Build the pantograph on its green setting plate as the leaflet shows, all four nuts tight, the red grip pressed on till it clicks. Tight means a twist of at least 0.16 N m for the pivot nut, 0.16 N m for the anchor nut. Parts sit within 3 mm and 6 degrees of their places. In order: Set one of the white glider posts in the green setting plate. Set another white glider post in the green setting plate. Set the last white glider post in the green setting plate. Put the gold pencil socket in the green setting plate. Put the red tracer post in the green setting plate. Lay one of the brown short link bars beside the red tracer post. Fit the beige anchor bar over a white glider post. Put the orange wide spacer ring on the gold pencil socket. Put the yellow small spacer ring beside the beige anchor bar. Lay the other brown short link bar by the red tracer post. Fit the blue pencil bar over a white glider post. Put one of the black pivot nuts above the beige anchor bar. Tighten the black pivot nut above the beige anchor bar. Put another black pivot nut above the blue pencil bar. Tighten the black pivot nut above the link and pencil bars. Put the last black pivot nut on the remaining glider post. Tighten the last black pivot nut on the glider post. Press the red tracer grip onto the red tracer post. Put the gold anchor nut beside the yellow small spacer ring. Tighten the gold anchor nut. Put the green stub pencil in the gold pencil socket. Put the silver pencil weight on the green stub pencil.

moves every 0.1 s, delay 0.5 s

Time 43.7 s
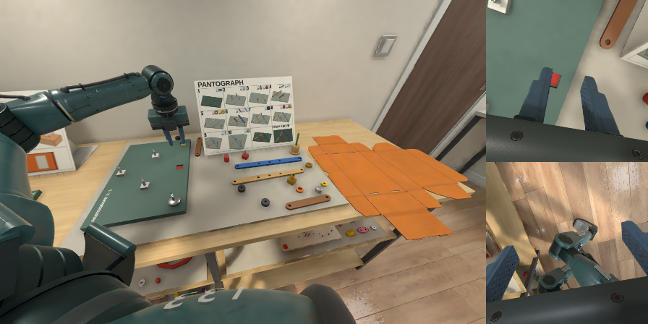C539 R621582237500600500517500402110e615539163 L446578376494598517594500535032e398531314

L553500487500495500500e538490517
L552500488500495500500e540490515
L552499488500495499500e544492514
L553501487500495499500
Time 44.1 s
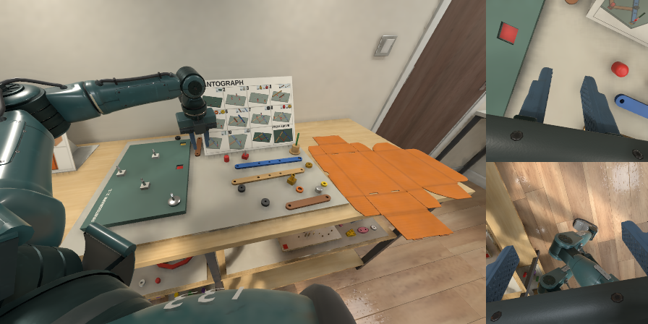C539 R621582237500600500517500402110e615539163 L468579371493598517591499542032e410528323

L553501487500495500500
L553500487500495500500
L553500487500495499500e550497503
L553500488500495499500e550496499
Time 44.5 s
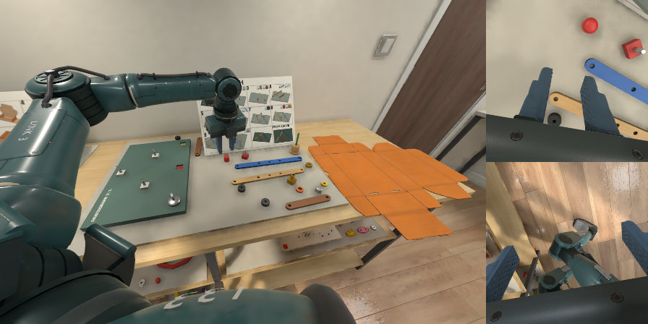C539 R621582237500600500517500402110e615539163 L490578366491598517588500548032e428524330

L553502488500495500500
L551507487500495500500
L545517489500495499500
L536526492501495499500
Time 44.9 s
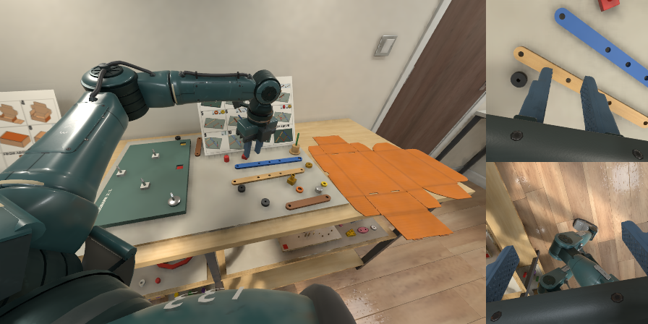C539 R621583237500600500517500402110e615539163 L513579360490598515584500555032e448523333

L522530495501495500500
L510528497500496500500
L503517500500497499500
L500506500
